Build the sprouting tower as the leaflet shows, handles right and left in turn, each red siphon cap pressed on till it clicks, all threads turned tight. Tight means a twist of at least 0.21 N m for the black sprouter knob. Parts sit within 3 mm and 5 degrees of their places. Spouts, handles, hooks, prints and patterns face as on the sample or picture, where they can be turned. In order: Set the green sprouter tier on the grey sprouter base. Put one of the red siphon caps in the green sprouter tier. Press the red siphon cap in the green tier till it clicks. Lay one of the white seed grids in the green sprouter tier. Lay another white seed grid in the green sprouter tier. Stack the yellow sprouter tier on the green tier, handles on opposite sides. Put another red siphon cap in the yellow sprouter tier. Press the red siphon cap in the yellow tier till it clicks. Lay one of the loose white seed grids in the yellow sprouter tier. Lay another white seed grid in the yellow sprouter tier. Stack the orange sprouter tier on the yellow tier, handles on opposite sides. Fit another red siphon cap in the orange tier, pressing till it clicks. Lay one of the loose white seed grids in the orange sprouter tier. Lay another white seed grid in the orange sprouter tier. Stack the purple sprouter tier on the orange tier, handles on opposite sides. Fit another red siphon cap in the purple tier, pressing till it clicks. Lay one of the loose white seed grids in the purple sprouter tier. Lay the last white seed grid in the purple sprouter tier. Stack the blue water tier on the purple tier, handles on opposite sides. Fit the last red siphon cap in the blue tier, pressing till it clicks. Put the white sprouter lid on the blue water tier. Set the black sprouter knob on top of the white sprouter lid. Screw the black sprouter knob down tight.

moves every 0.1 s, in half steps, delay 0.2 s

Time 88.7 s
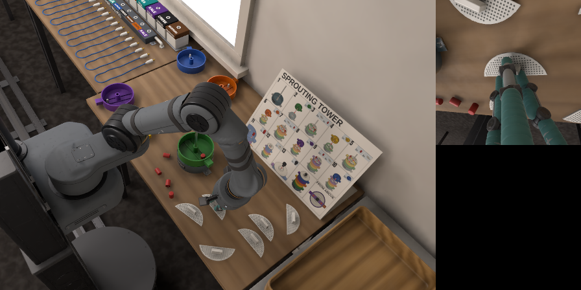C552 R520765392480594527589529465018e506645386

hold
R500500500500500500494
hold
R500492500500500500504
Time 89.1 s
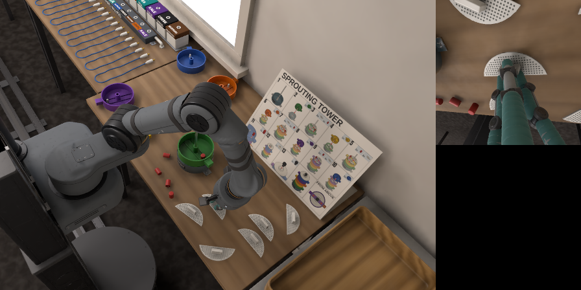C552 R520765392480594527589529465015e506645386

R500482500
R500468500
R500456502
R500446520
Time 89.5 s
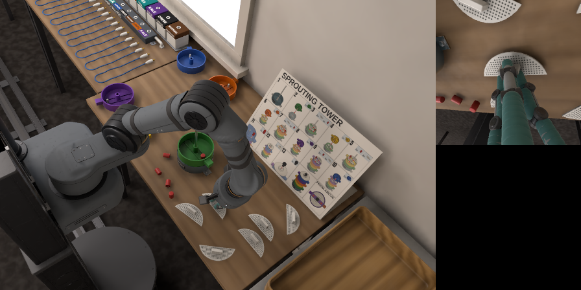C552 R520762392480594527589529465014e505644386

R498444542
R498448570
R498456588
R498462600
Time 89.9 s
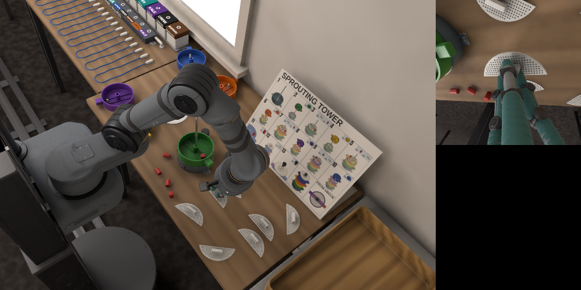C552 R519751398480594527589529465014e499637391

R494468602
R486474602502498500500
R476482602
R466492596
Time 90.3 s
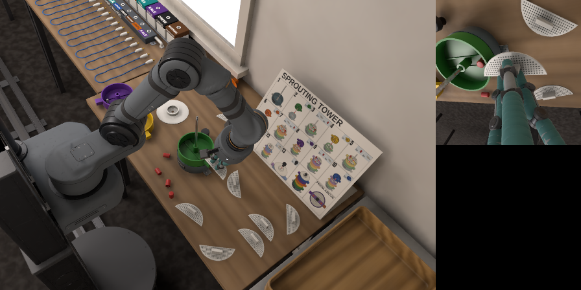C552 R519743419480594526589529465014e492633405

R458502586500498500500
R460510564
R470510540
R484506518
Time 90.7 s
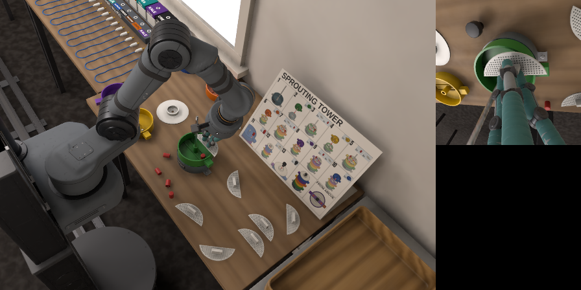C552 R511742439479594526590529467014e485631417

hold
hold
hold
R500510498
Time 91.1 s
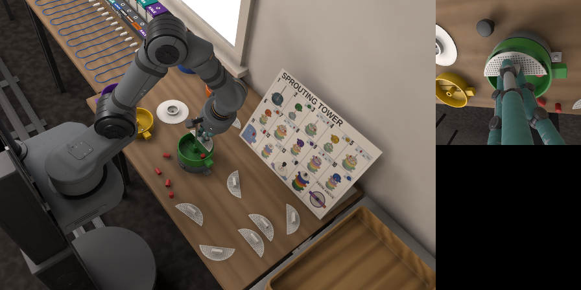C552 R508743443479594526590529467014e483630420

R500520498
R500530500500502500500
R500534500
R500532500
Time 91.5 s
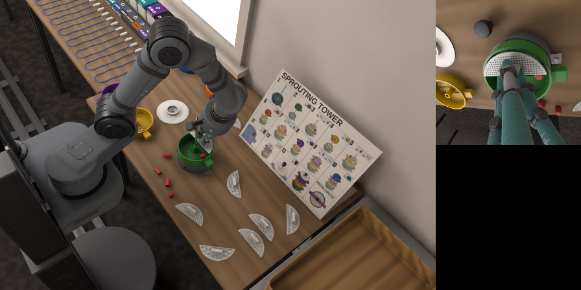C552 R508746442479594526590529467014e484631420

R502530500500500498500
R500522500
R498512498
R498506498
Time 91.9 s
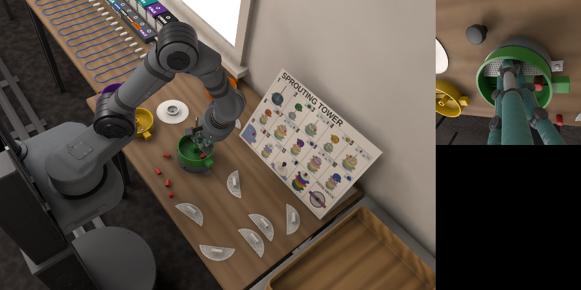C552 R508753443479594526589529466014e489635421

R500502500
hold
hold
R500502500500500500510
R500502500500500500507
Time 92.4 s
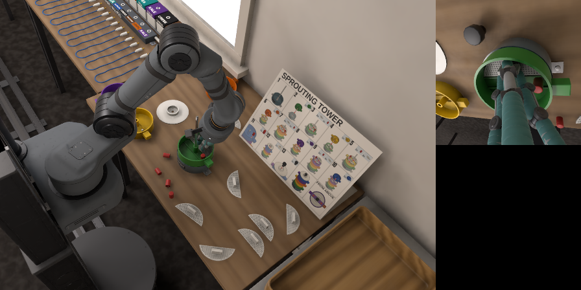C552 R508754442480594527590529466014e490635421

hold
hold
R500496500
R502488498
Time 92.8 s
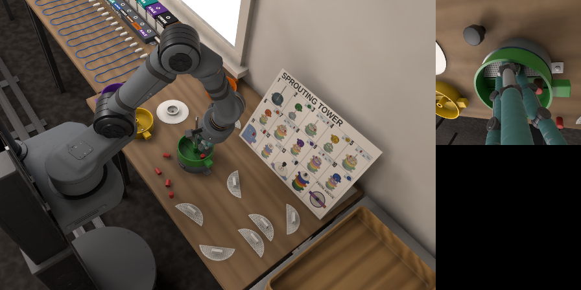C552 R508754442480594527590529466021e490635421

R506478494
R508468490
R508460488
R510452486
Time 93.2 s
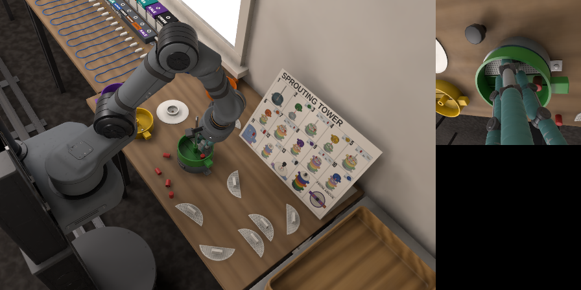C552 R508752442480594527590529466021e488634420

R518458480496496498500
R530474470488488492500
R540494464480482490500
R544514462474480488500
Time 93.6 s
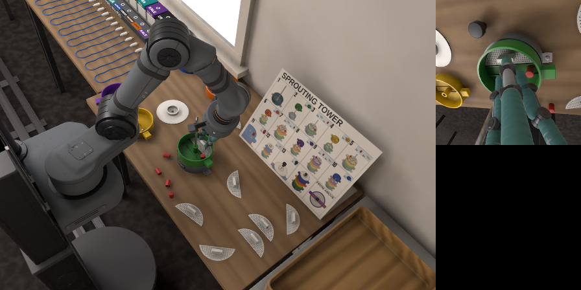C552 R511742438480595525590528467021e484630418

R544528464472478486500
R544534466472476486500e514522530
R542536464472476488500
R542536464472476488500
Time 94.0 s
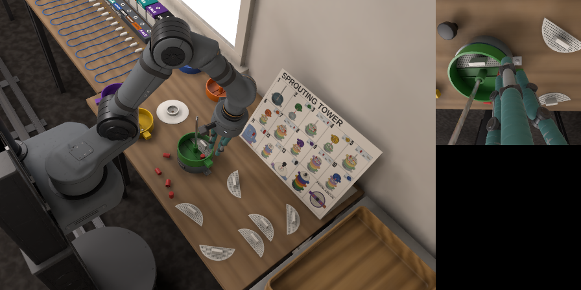C552 R520744431486599506596515477021e486632421

R544534464470476490500
R544534466470476492500
R540532470472478492500
R532528474476482494500
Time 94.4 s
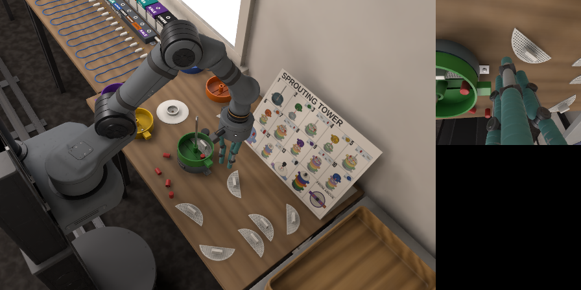C552 R529752423494599484600504493021e491637427

R522518482482486496500
hold
hold
hold
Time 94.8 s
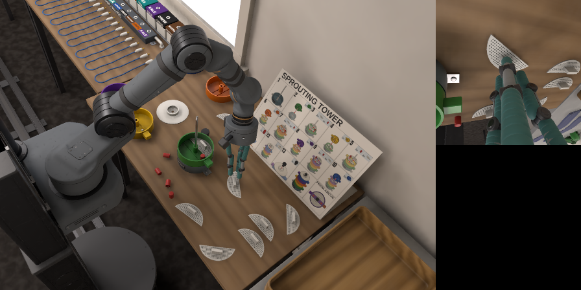C552 R536757417501595468600501506021e496644432

hold
hold
R500518494500500500503
R500534488
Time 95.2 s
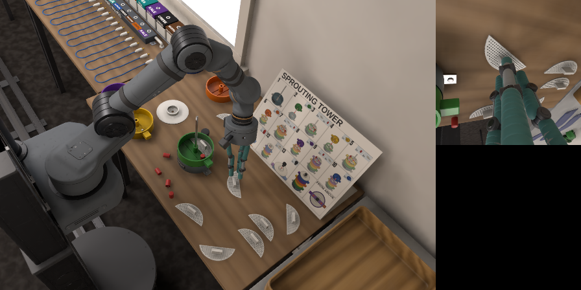C552 R536757417502594467600500506021e496644432

R500538486
R500530488
R500516494
hold
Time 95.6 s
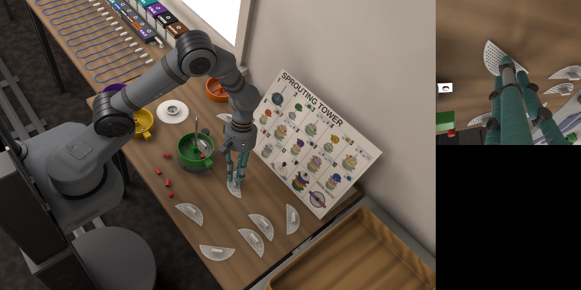C552 R536764415502594467600501506024e499647432

R500500500
hold
R500500500500500500486
hold
hold
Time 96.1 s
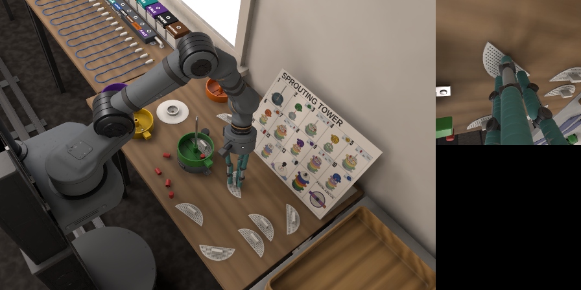C552 R536765414502594467600500507024e500648431

hold
R500500500500500500493
hold
R500498500
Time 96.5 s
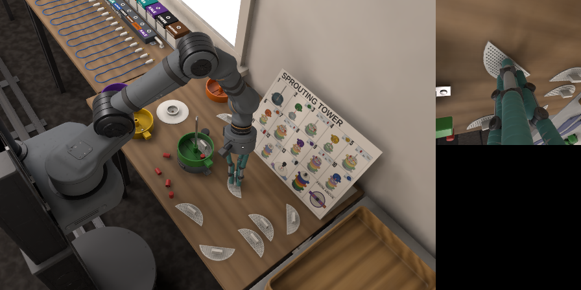C552 R536765414502594467600501507015e500648431

R500490500500500500504
R500482500
R498468500
R496456498
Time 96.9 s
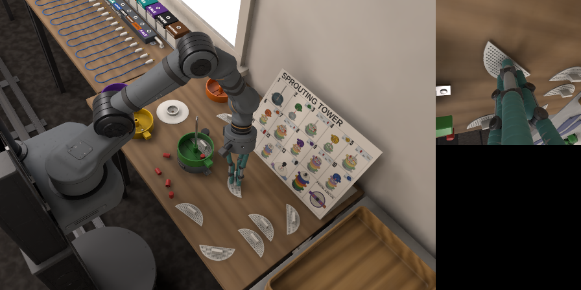C552 R536764414502594467600500507014e499648431

R484450492500496500500
R468448486500492500500
R442452474500486500500
R424458468500480502500
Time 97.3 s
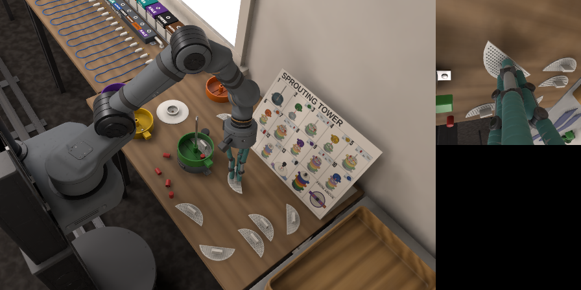C552 R535756414503594467600500508014e494642430

R412464472500476502500
R410470482500474502500
R414476510500470502500
R422484540498468502500e408482526
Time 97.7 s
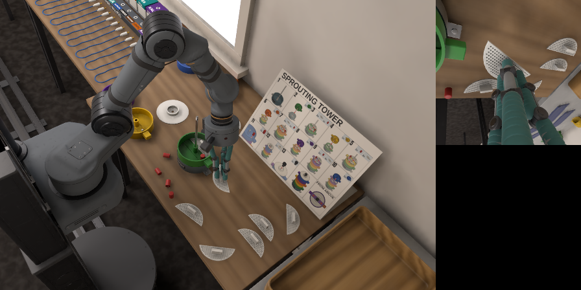C552 R520746408508595469598499522014e478630425

R436492566498468502500e416496542
R444498582498468502500e430502544
R458502588498472502500e450504542
R472506584498476500500
